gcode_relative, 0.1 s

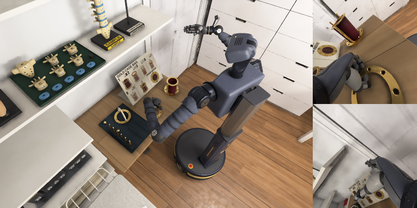R 600 -123 1273, 1 100 -4, 100 -1 -9, 96, tips 15 -12 123, 21 106 124, 4 106 125, -13 107 122, -28 104 102. L 386 306 816, 0 0 -100, -43 90 0, 10, tips 17 -28 106, 18 -64 107, 6 -43 74, -10 -40 66, -21 -39 60. Base. Camera -313 752 2058, 48 -30 -82, -53 -85 0

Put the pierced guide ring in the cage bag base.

T2 G91 G1 X0.0 Y0.0 Z0.0 A0.0 B0.0 C0.0 S5.2
T2 M100 (thumb) -0.1 -1.7 0.1
T2 M100 (index) 0.1 2.3 -0.7
